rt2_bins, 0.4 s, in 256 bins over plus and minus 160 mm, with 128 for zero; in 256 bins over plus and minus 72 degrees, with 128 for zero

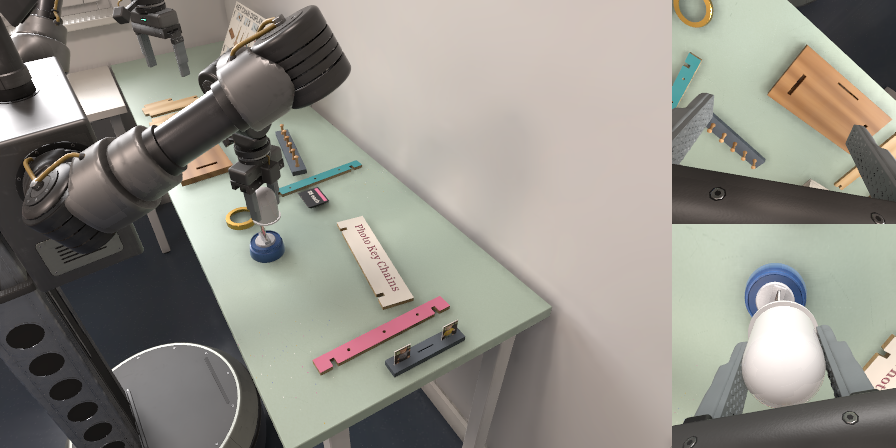R 382 -151 125, 1 0 -100, 89 45 1, 53. L 340 200 335, 0 1 -100, -36 93 1, 110. Camera 116 -918 710, 38 68 -63, 84 -53 -6

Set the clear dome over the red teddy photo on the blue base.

0 121 132 125 128 128 130 139 128 128 128 128 128 128 0
